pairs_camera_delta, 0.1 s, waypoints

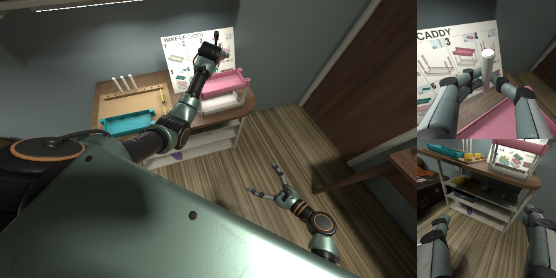R 233 168 647, -54 -47 69, 74 -66 13, 126, tips 0 -75 146, 12 74 147, -12 74 147. L 51 -422 751, 19 -48 85, 98 19 -11, 9, tips 0 14 145, 12 -12 147, -12 -13 146. Base. Camera 677, 0 -52 -86

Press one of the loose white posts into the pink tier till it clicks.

R: position x=-1 y=+0 z=+0 rotation rx=+0.0 ry=+0.0 rz=-0.1 | L: position x=+32 y=-3 z=-7 rotation rx=+0.5 ry=+2.4 rz=+3.4 grip=-9 thumb thumb_x=+0 thumb_y=-11 thumb_z=-4 index index_x=+0 index_y=+9 index_z=-3 middle middle_x=+0 middle_y=+9 middle_z=-4 | base forward=+0 left=+0 turn_left=+0.0
